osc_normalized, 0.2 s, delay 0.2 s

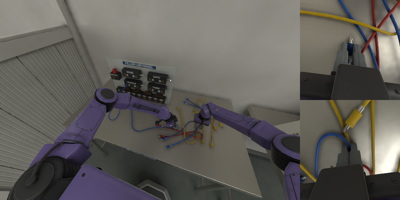R 603 -174 12, 3 0 -100, -4 -100 0, 5. L 545 -23 18, 17 -52 -84, -95 -32 0, 13. Base. Head 20 46. Camera 123 27 688, 66 24 -72, 34 -94 0

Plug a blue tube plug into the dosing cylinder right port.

[0.000, 0.000, 0.000, 0.000, 0.000, 0.000, 1.00, 0.006, 0.118, 0.096, 0.000, -0.005, 0.029, 1.00, 0.000, 0.000, 0.000, 0.000, 0.000]
